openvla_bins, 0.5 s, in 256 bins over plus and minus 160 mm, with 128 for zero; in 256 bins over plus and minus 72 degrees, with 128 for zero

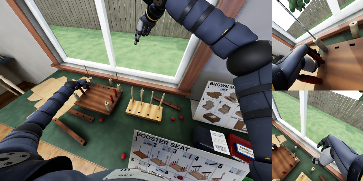R 0 -268 485, -38 59 71, 1 -77 64, 25, tips 15 19 124, 15 74 125, 6 43 74, -10 40 66, -22 39 60. L -434 -26 821, -4 49 87, 20 86 -48, 0, tips 12 -40 122, 24 -57 126, 6 -51 122, -10 -43 56, -22 -42 51. Base. Head 7 48. Camera 678, 0 -67 -75

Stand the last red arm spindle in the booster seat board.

128 128 128 128 128 128 67 128 128 128 128 128 128 128 128 128 128 128 128 128 128 128 127 130 130 128 128 128 0 128 128 128 128 129 128 128 129 127 128 128 128 128 128 128 128 128 128 128 128
